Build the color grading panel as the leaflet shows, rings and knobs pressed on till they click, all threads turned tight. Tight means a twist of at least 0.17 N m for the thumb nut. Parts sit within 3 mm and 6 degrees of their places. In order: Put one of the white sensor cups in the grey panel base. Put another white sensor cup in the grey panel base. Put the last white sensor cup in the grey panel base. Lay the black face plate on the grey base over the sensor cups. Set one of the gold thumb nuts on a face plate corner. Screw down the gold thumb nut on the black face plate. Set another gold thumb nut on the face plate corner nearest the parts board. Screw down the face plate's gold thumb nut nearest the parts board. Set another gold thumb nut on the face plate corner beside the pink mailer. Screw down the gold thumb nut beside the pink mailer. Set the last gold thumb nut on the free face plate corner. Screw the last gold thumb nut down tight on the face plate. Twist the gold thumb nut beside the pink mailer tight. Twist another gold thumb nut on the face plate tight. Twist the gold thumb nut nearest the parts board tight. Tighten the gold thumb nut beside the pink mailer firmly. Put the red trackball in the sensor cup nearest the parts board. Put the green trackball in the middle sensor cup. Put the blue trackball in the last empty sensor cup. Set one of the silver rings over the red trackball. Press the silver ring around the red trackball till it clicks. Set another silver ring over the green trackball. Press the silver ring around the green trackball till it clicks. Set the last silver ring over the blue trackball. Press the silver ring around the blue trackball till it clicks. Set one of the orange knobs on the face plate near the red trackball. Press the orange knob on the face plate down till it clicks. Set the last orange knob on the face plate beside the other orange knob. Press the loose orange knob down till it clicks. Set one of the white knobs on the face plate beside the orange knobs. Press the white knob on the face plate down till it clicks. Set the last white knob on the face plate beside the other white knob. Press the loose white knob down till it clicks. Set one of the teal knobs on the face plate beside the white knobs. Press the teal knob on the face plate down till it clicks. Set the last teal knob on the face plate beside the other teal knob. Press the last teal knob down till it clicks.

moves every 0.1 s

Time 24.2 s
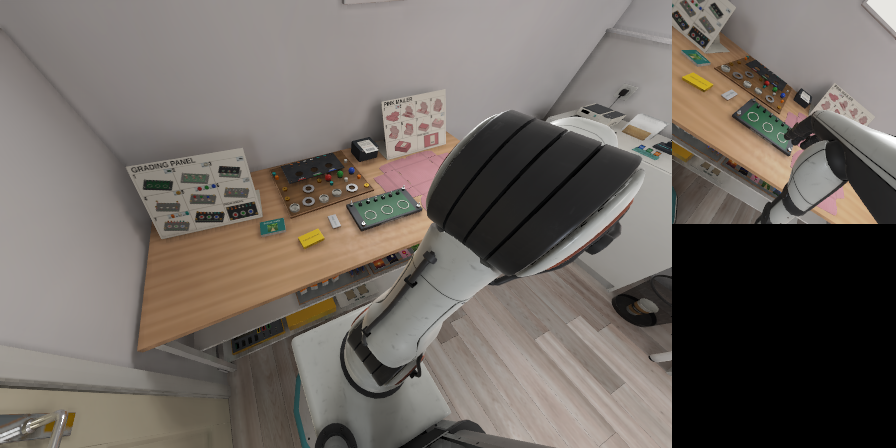C552 R593635367501600500461500592136t521485675i530648677m506649678r482650673l460647646e535532281

hold
R499498500
R499496500
R499496500
R500497499
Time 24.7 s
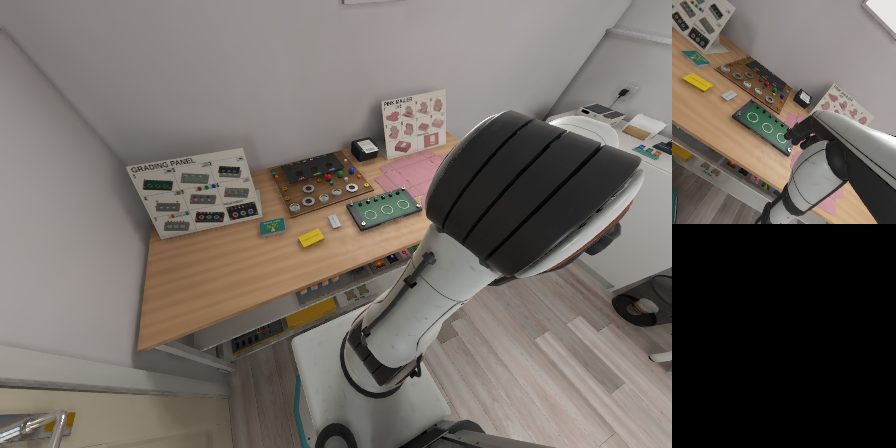C552 R593634367501600500460500592136t521485675i530648677m506649678r482650673l460647646e534532280

R500498499
hold
R499499500
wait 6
B501499500
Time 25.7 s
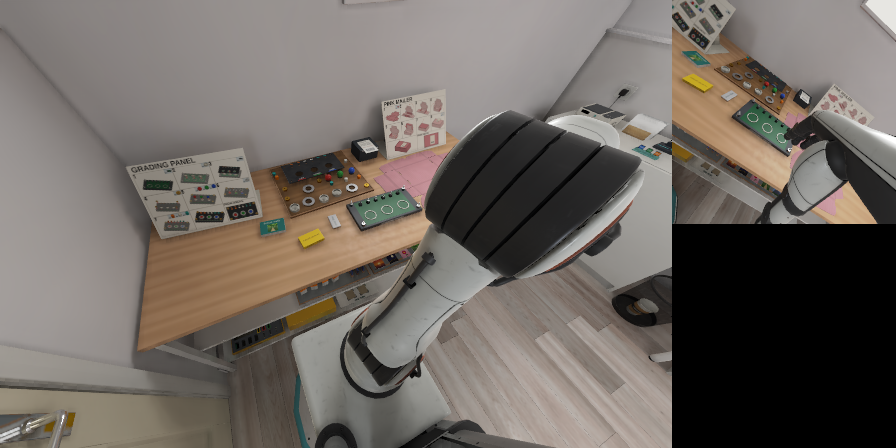C552 R593633367501600500460500592136t521485675i530648677m506649678r482650673l460647646e534532280

B506492500
B515480500
B524468499
R501501503 B530460499
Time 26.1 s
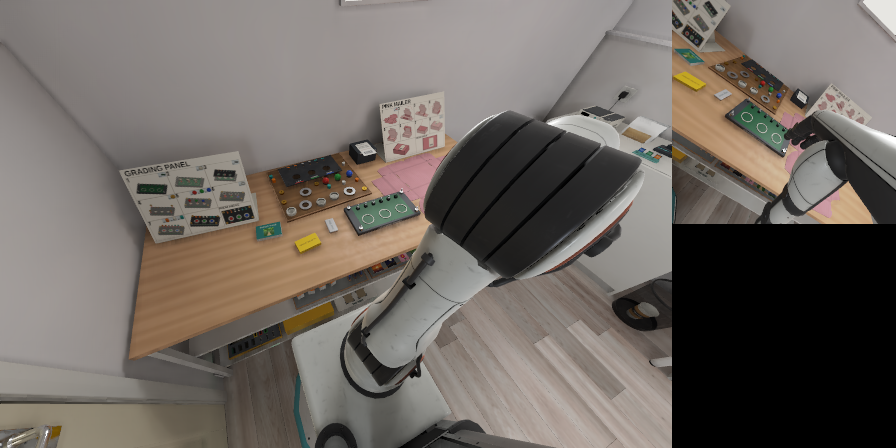C552 R593633367501600501461500592136t521484675i530648677m506649678r482650673l460647646e535532281

B532456499
B531458499
B527464500
B520474500
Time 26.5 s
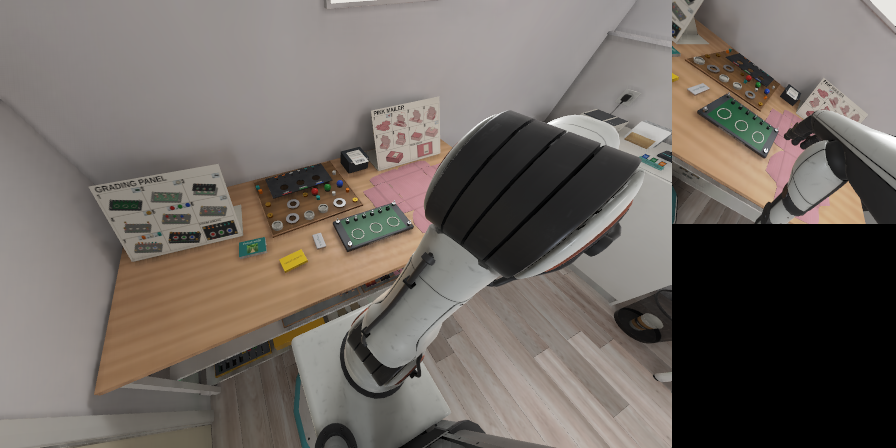C552 R593634367501600500460500592136t521484675i530648677m506649678r482650673l460647646e534532279

B511486500
hold
hold
hold
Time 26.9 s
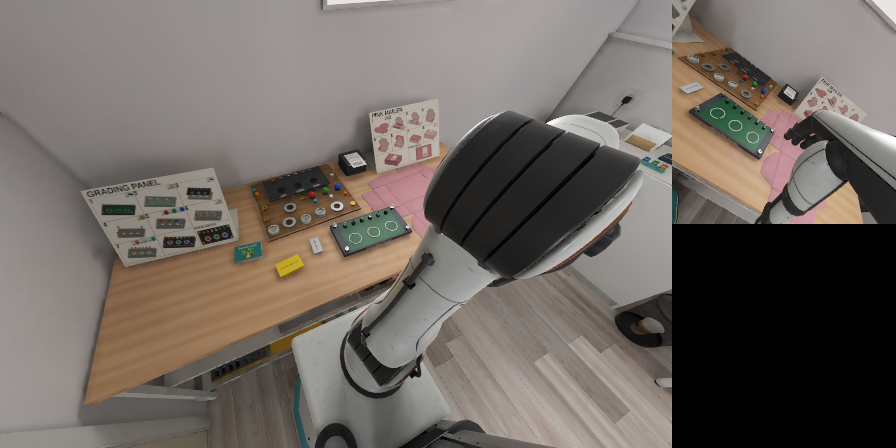C552 R593633367501600500460500592136t521484675i530648677m506649678r482650673l460647646e534532280

hold
hold
hold
hold
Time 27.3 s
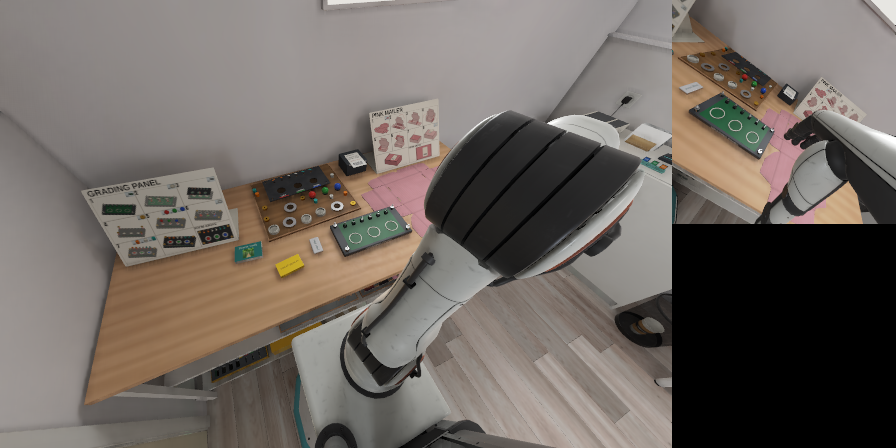C552 R593633367501600500460500592136t521484675i530648677m506649678r482650673l460647646e534532280

R499500500
R499505500e500506500
R499514500e500514500
R500521499e500520500
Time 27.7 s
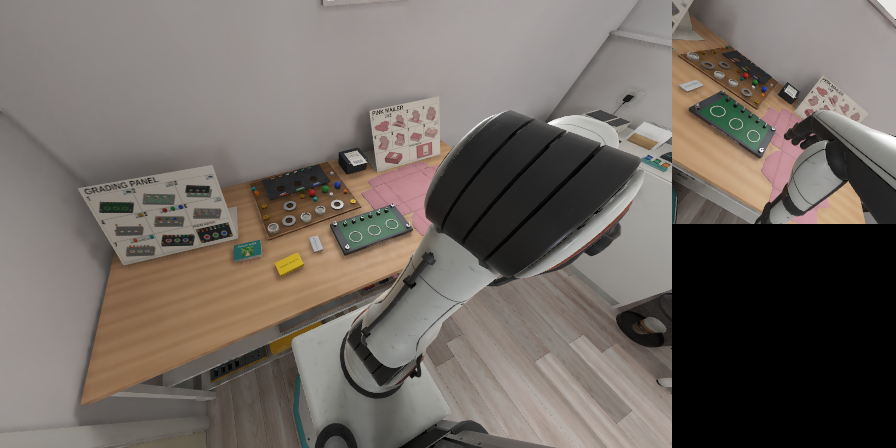C552 R593634367501600500460500592136t521484675i530648677m506649678r482650673l460647646e534531280

R500522499e500521500
R499519500e500521500
R499513500e499516499
hold
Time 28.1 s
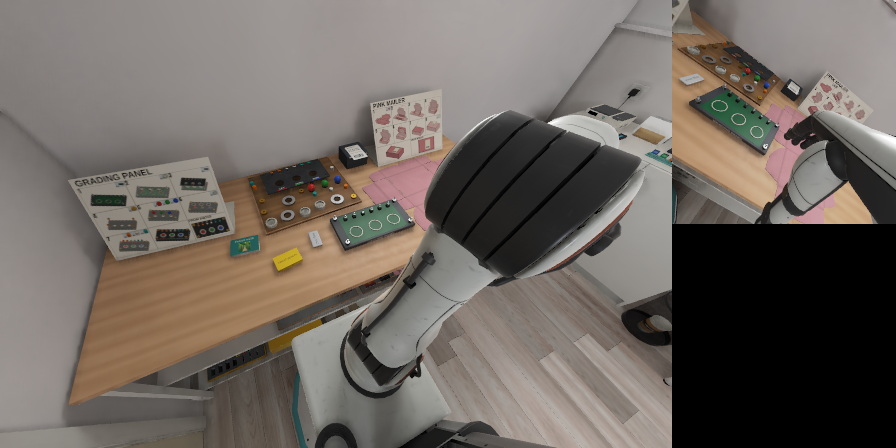C552 R593633367501600500460500592136t521484675i530648677m506649678r482650673l460647646e534532280

hold
hold
hold
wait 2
Ri498500500m500486500r500495501
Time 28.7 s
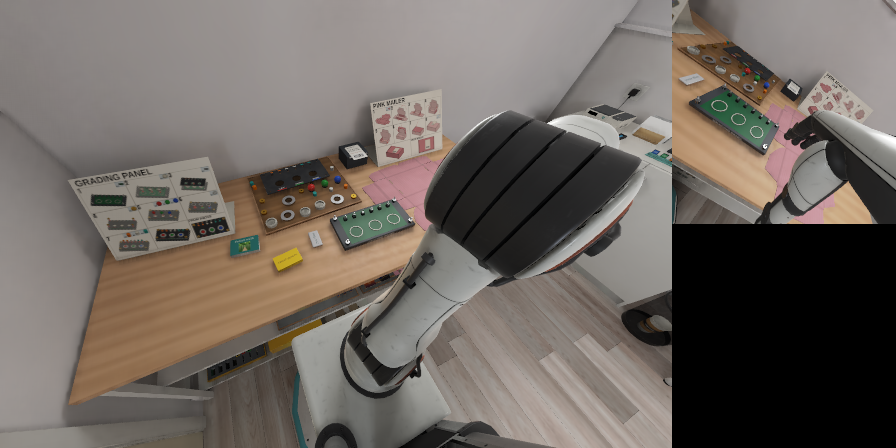C552 R593633367501600500460500592136t521484675i530648677m506649678r482650673l460647646e534532280

Ri495500500m500451489r500467498l501482507
Ri493500499m502424457r502420471l506440504
Ri494500499m503436437r503420436l510414471
Rm504470451r502454431l507436436
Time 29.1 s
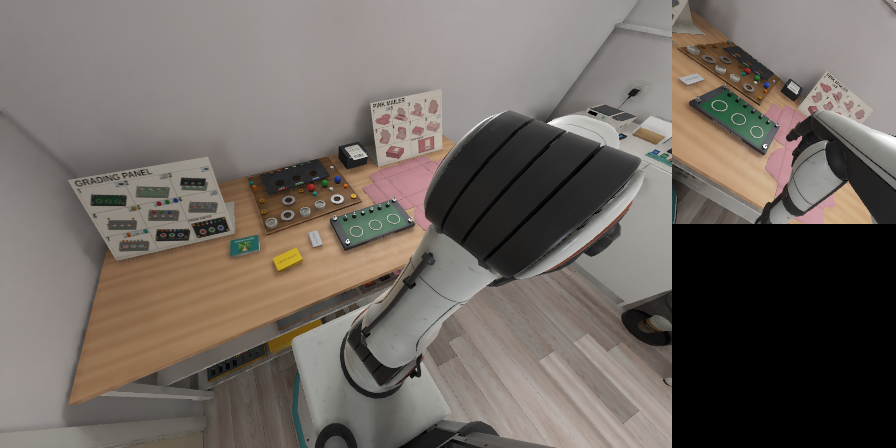C552 R593633367501600500461500592103t521484675i523648676m508569633r484567639l467579645e534532280

Rm501493478r501489461l503476441
Rm500498491r501499490l500501473
Rm500500493r501500497l501500495
Rm500500495r501500497l501500497
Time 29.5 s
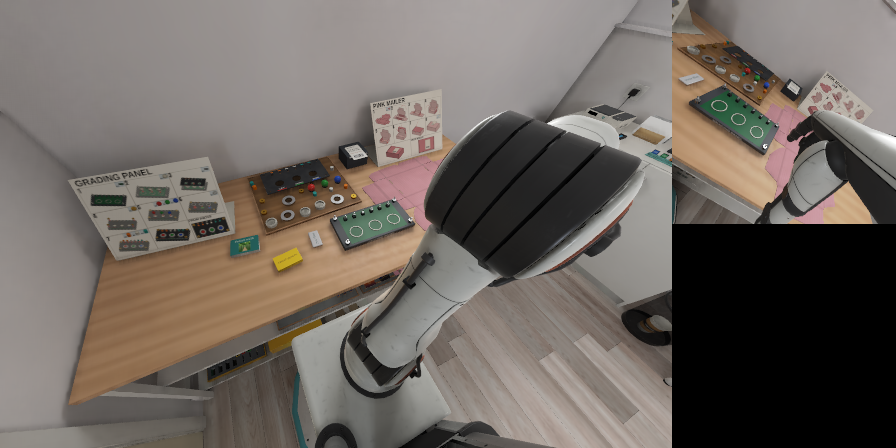C552 R593633367501600500461500592099t521484675i521648676m509562607r486556600l470555588e534532280

Rr500500497
Rr500500497
hold
Rr500501498
hold
Rr500501499
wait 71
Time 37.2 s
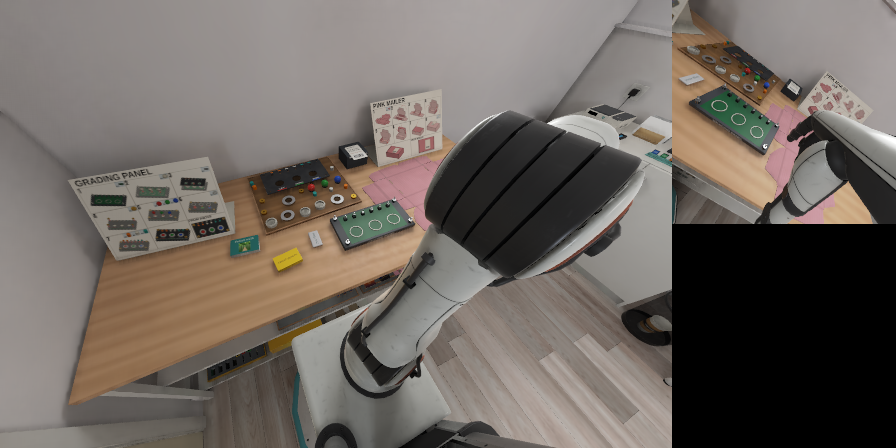C552 R593634367501600500460500592100t521484675i521648676m509562605r486557594l470555585e534532280

R494500503500499500500t500504501i500488502
R486501506500497500500t500510501i500483502
R474502512500495500500t500511501i500483501
R464503517500494500500t500513500i500487500
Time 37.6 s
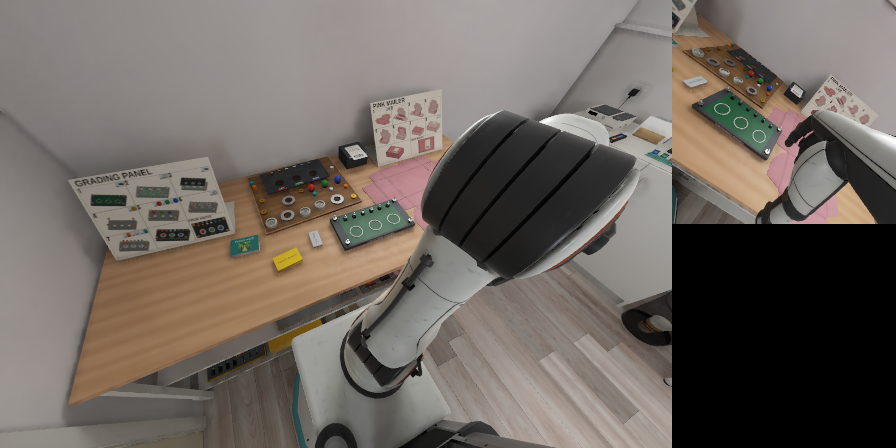C552 R587634370501600500457500590081t522494677i521631678m509562605r486557594l470555585e533532280

R456504521500494500500t500512500i500487500
R452505523500494500500t500512500i500487500
R450505524501494501500t500512500i500487500
R451505524501493501500t500512500i500488500
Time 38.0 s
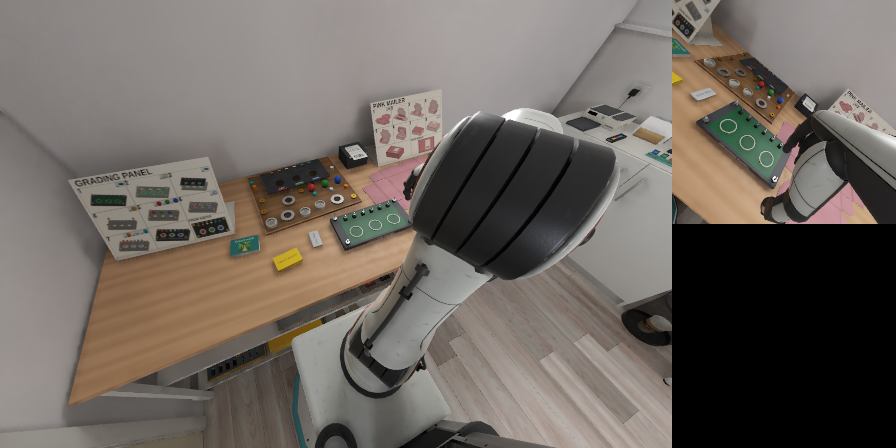C552 R567636380501600499448501586057t522510677i521614678m509562605r486557594l470555585e530532280

R452505523501494501500t500511500i500495500
R450505524501494501500t500511500i500496500
R451504524501494501500t500510500
R452504524501494501500t500507499i501489499m500500499r500500498l500501498
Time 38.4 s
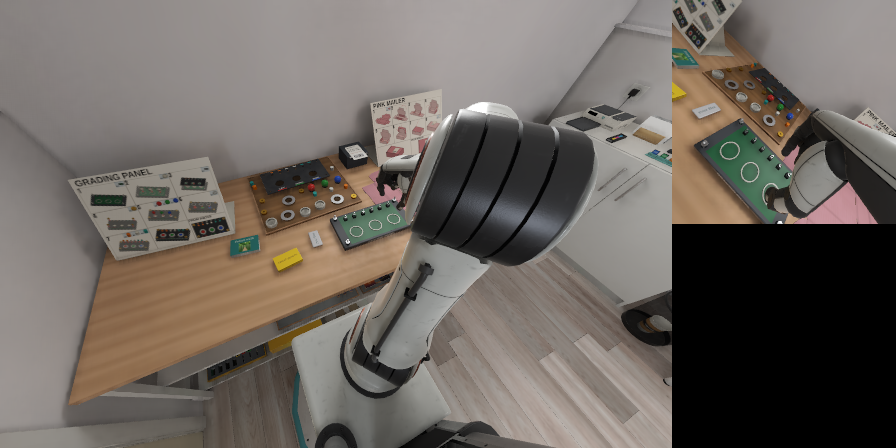C552 R546639390501600499440502580039t522524677i522606678m509562605r486557594l470555585e529532283

R451505524501494501500t500499500i500499500m500501500r500500499l500500499
R450505524502494501500t500502500i500498500m500500501
R452505523502494501500t500501500i499504500m500500501l500500501
R451505524501493501500t500502500
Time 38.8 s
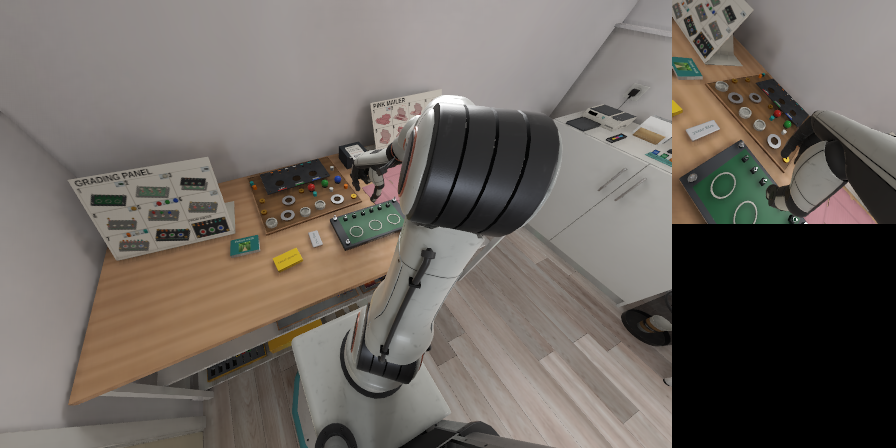C552 R525641401501600499433502574034t521527676i522603678m509562606r486557593l470555584e529533289

R451505524501493501500
R451505524502494501500
R452506524502494502500
R452508524501494502500
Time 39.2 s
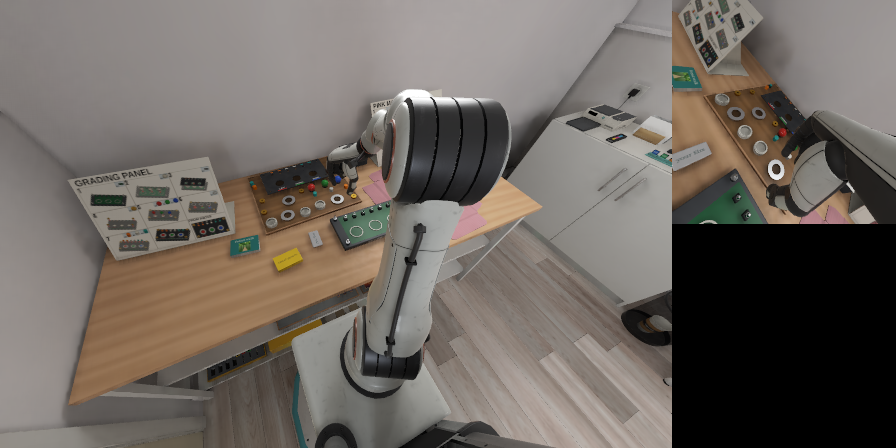C552 R504644411501600499426501567035t522528676i521605678m509562606r486557593l470556585e526536300

R454513523501494501500
R456519522501494501500
R465527517501494502500
R475532512501494502500
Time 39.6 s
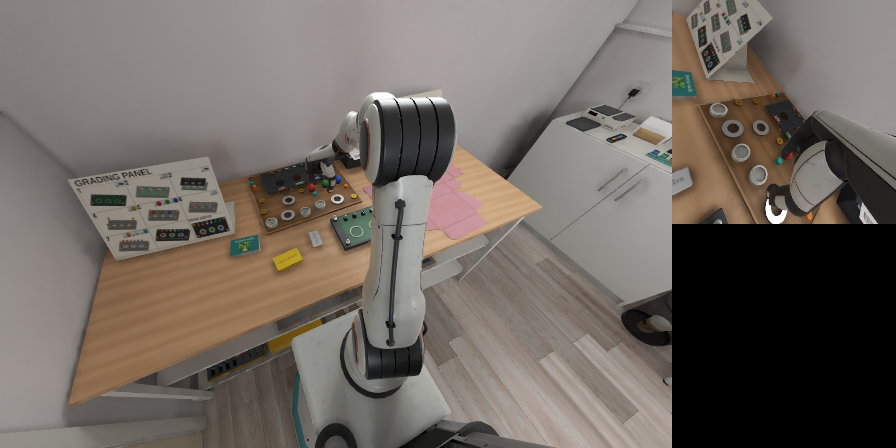C552 R485652420501600498420502560035t522528676i521605678m509562606r486557593l470556585e522541314

R487527506502495501500
R496517503502497501500
R501507500
hold
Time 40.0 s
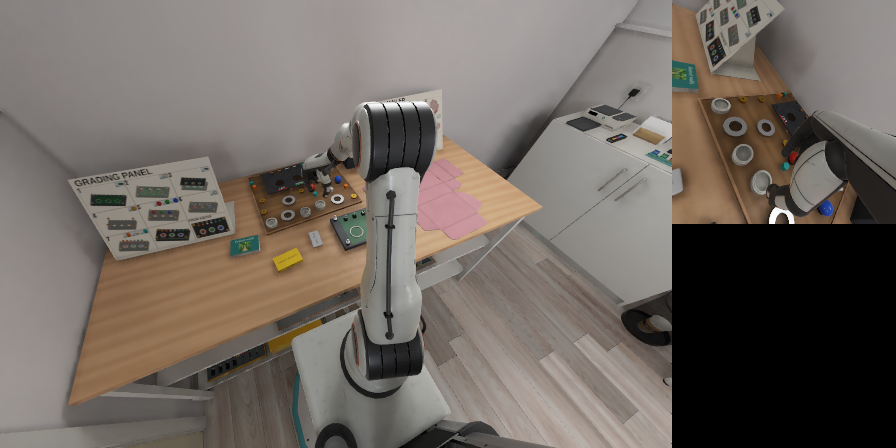C552 R482661422501600500417501555035t522528676i521605678m509562606r486557593l470556585e520545319

hold
R500500500
hold
hold
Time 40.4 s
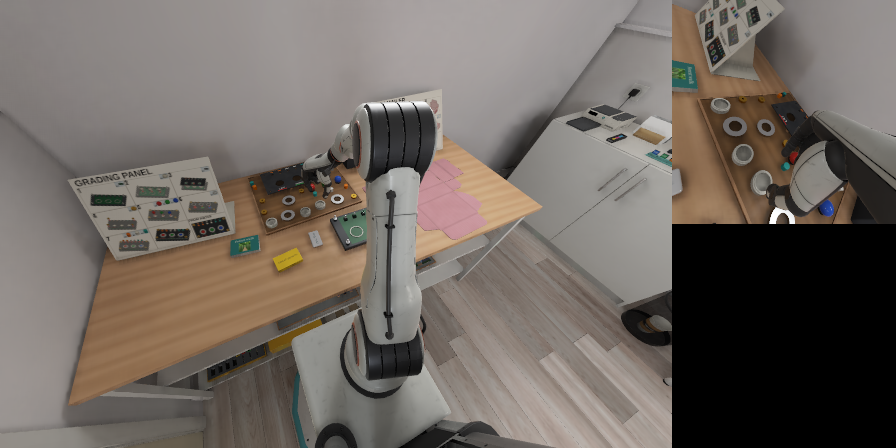C552 R482661422500600500417500556035t522528676i521605678m509562606r486557593l470556585e520545320

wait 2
R501499499
hold
R501498498
R501498499500499500500
R501499499
hold
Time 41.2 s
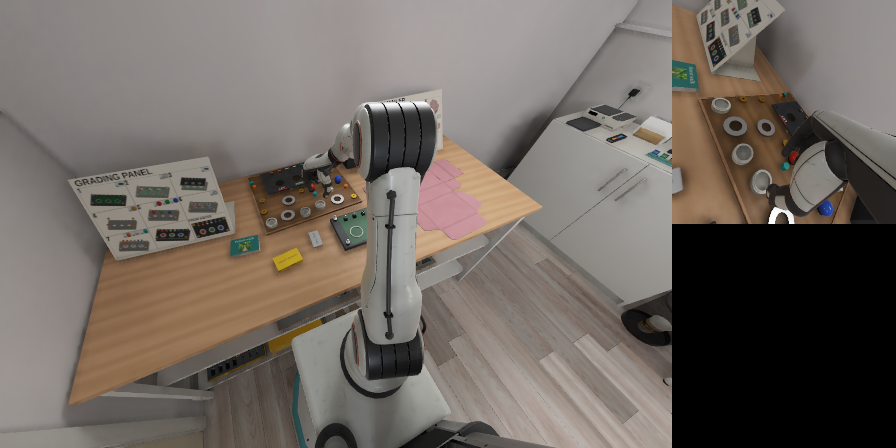C552 R482661422500600500416500555035t522528676i521605678m509562606r486557593l470556585e520545320

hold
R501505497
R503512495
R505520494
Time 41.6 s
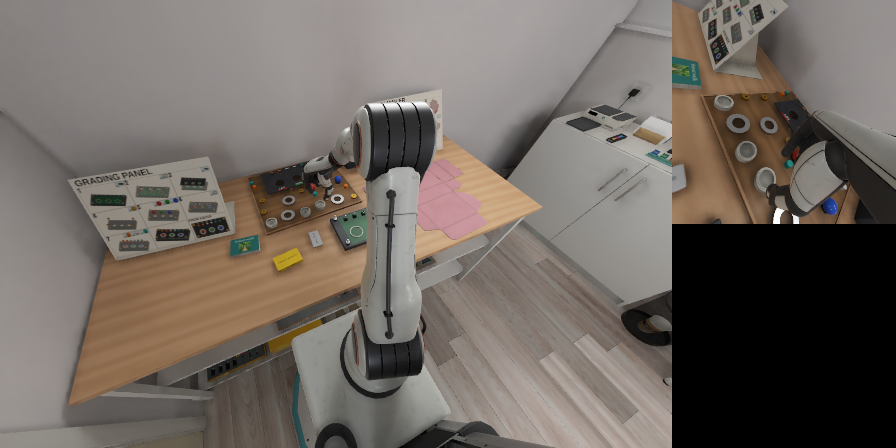C552 R483665421500600500416500555035t522528676i521605678m509562606r486557593l470556585e521545320

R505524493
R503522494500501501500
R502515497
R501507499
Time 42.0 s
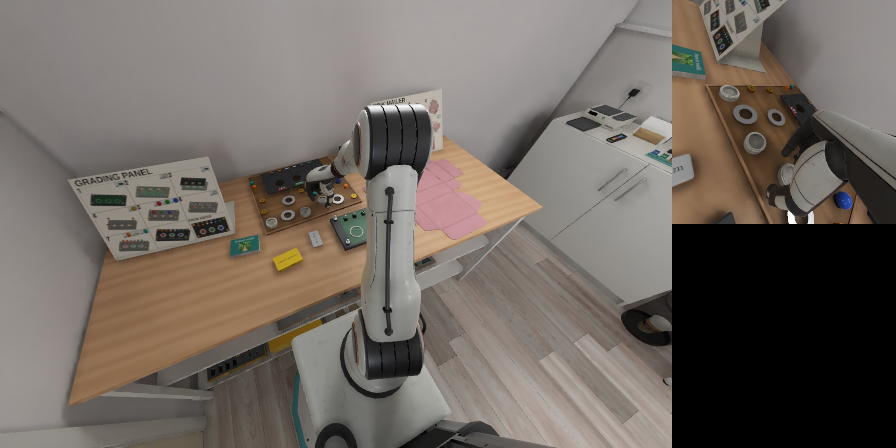C552 R484673419499600500417500556035t522528676i521605678m509562606r486557593l470556585e521547323

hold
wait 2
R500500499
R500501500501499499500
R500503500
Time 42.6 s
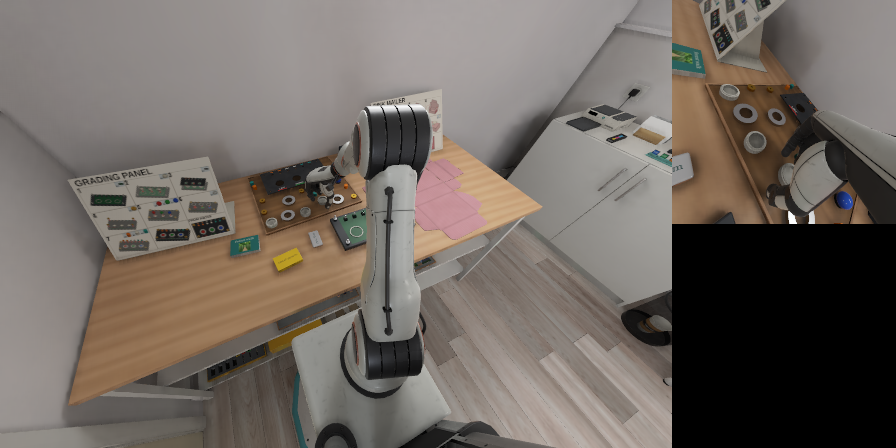C552 R484674420500600500417500555035t522528676i521605678m509562606r486557593l470556585e521548324

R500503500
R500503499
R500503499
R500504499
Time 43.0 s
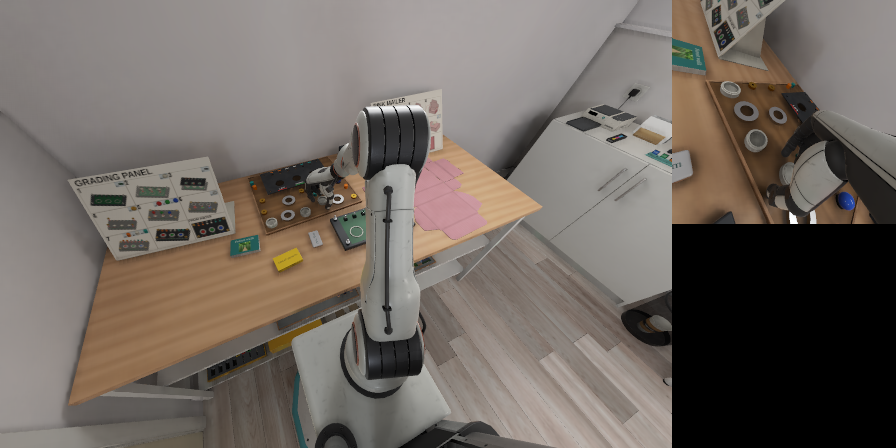C552 R484676420501600500416500555035t522528676i521605678m509562606r486557593l470556585e521548324

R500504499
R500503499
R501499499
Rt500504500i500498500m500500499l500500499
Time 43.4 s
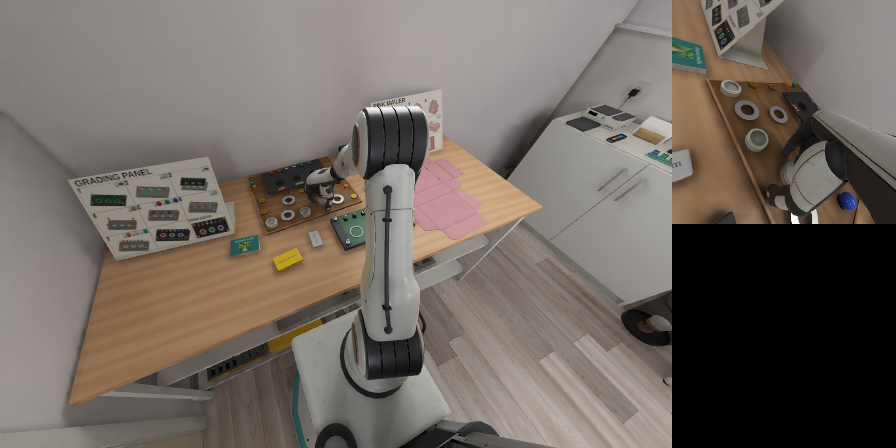C552 R484676420500600501416500555034t522528676i521605678m509562606r486557593l470556585e521549325

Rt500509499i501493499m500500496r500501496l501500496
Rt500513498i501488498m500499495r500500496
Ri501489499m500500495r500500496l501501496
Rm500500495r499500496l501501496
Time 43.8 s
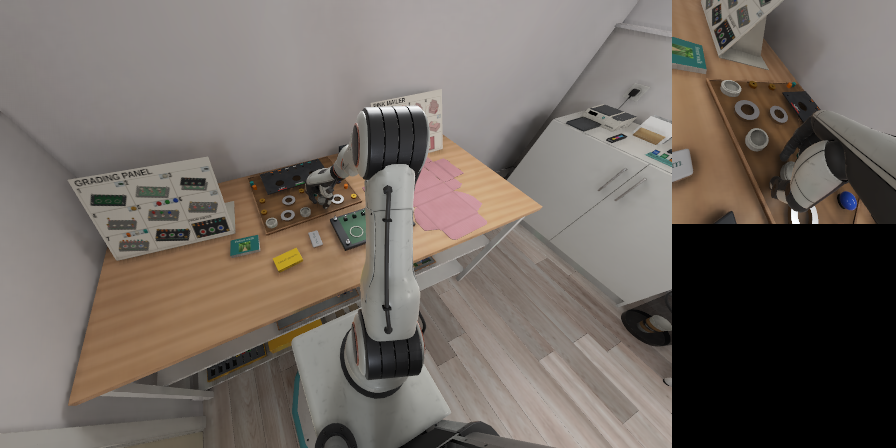C552 R484677420500600500416500555015t522541675i523593676m509561599r486557589l470556580e521549325

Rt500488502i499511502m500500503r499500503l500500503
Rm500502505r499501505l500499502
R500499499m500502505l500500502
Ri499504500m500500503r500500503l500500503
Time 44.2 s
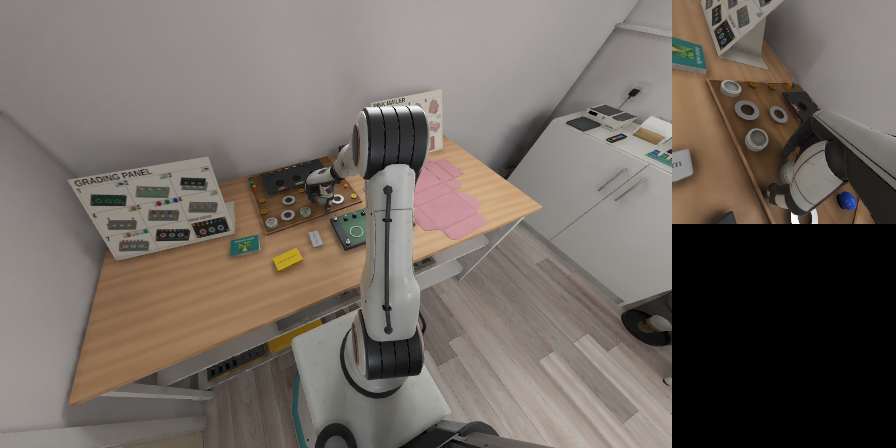C552 R484676420500600501416500555034t522529677i522604678m509563604r485558592l470556582e521548325

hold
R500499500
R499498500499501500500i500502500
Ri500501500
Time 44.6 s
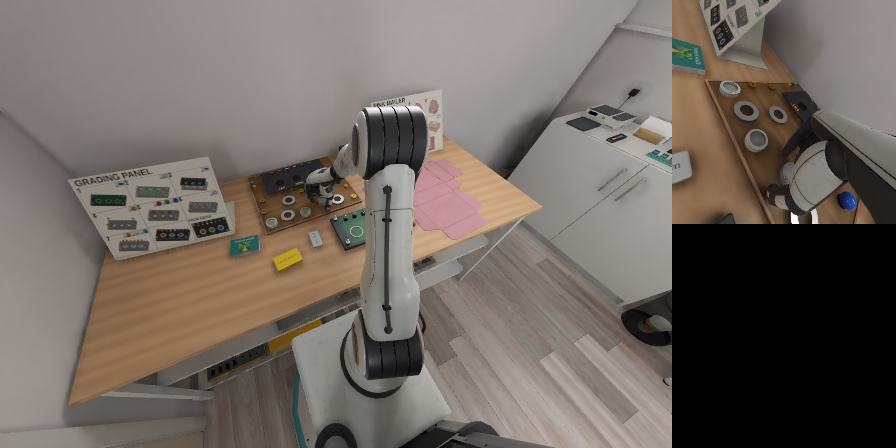C552 R483676420500600500417501556035t522528677i521606678m509562605r486557594l469556585e520549325

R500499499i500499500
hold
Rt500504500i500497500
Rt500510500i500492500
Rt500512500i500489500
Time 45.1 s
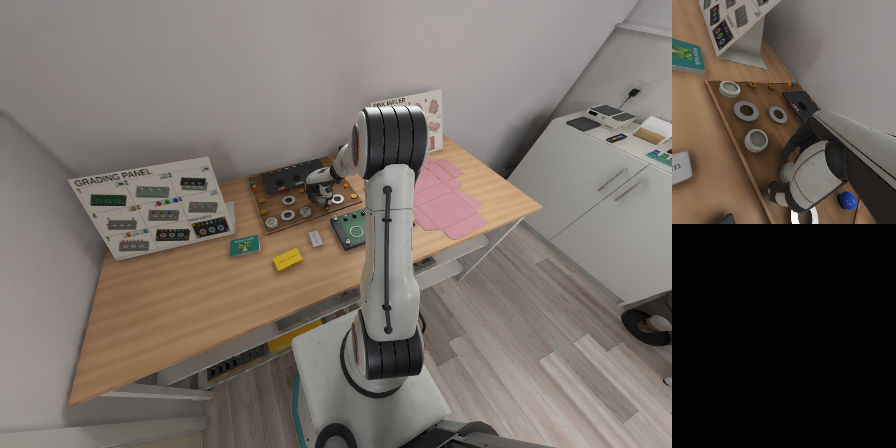C552 R483676420500600500417501556025t522535677i521600678m509562605r486557594l469556585e520549325

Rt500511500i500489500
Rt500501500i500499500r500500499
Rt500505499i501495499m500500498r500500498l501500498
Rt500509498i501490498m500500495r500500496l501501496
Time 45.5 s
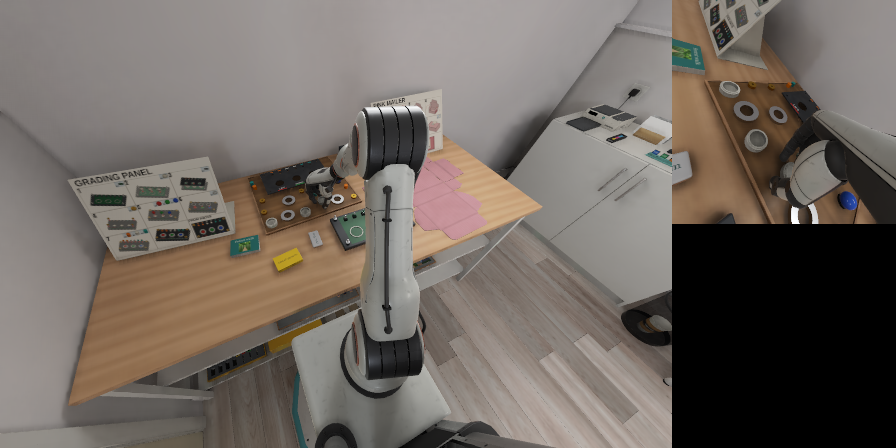C552 R483676420500600500417501556013t522543676i522592677m509562604r486557593l470556583e520549325

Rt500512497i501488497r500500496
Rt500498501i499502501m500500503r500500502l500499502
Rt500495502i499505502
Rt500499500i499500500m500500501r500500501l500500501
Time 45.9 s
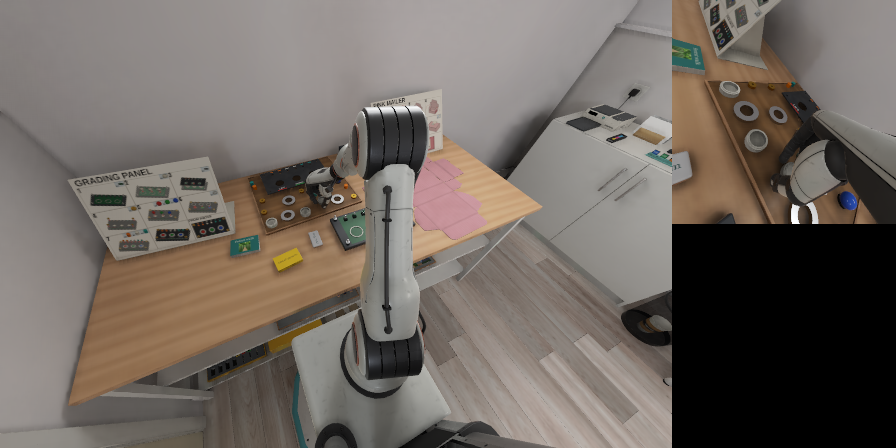C552 R483676420500600500417501556007t522547676i522588677m509561604r486557593l469556583e520549325

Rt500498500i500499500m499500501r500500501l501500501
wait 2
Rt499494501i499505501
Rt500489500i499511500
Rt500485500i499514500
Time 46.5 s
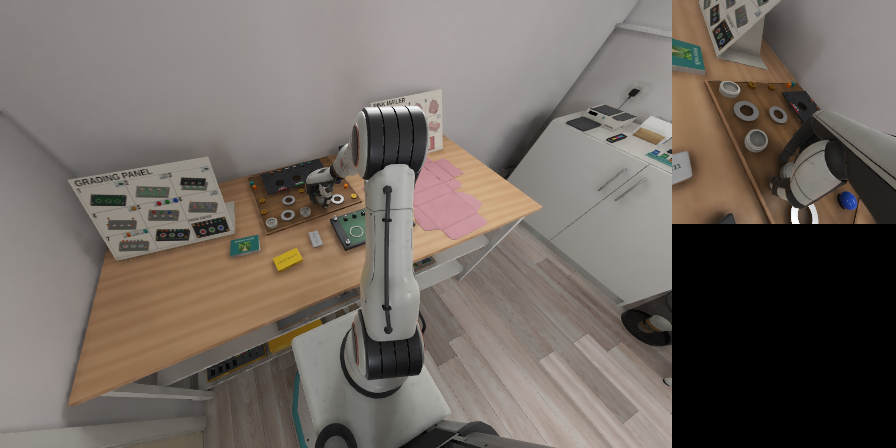C552 R483676420500600500417501556018t521538677i522594678m508562605r486557594l470555585e520549325

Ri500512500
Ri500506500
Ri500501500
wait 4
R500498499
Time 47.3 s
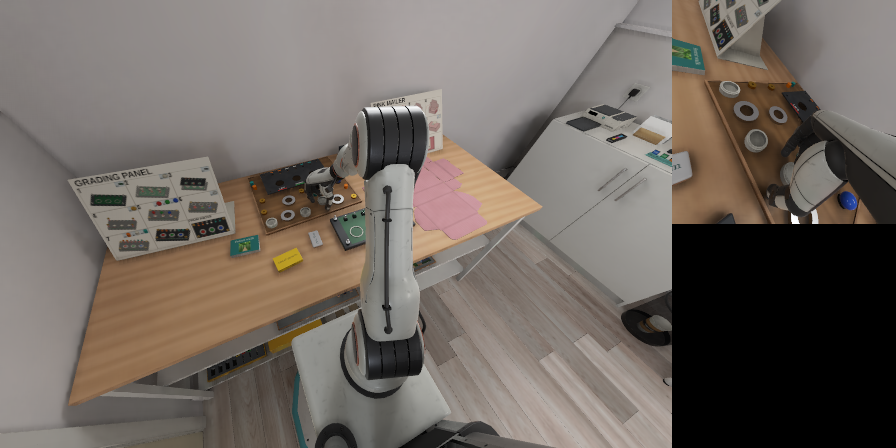C552 R483676420500600500417501556035t521528676i522605678m508561605r486557594l470555585e520549325

R500494499
R501489500501499501500
R502483501
R502481502
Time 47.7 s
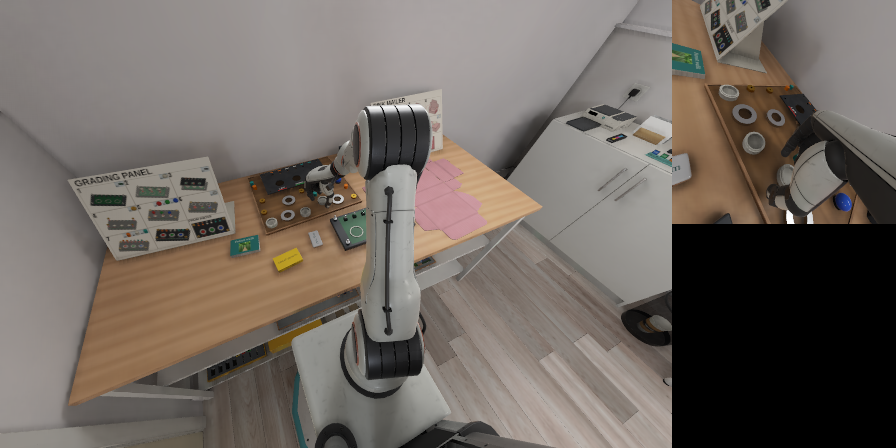C552 R483672420500600501416499555035t521527676i522605678m508561605r486557594l470555585e521547323

R502484502
R502491501
R502495501
hold
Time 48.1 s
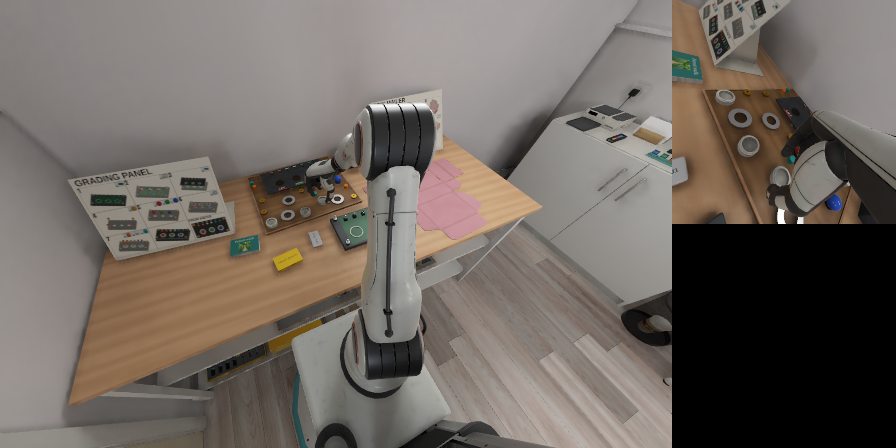C552 R484668421500600500416499555035t521527676i522605678m508561605r486557594l470555585e521546322

hold
R500499499
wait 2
R502503504t500501500
R503507509t500505500i500496500m500500499r500500499l500500499
